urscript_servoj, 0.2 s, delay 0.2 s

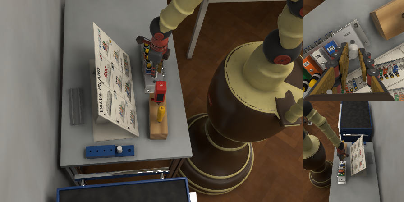R joints 16 6 43 107 1 25 -168, 443 -114 127, 0 1 -100, 49 87 1, 20. Torso joints 313. Base. Camera 616 617 1280, -11 -45 -89, -99 10 7
servoj([0.2780, 0.0978, 0.7473, 1.8675, 0.0240, 0.4323, -2.9279])
rq_move(217)
set_torso([0.313])
set_base([0.000, 0.000, 0.0000])

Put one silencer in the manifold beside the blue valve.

servoj([0.2765, 0.1185, 0.7679, 1.8624, -0.0032, 0.3917, -2.8970])
rq_move(228)
set_base([0.000, 0.000, -0.0001])
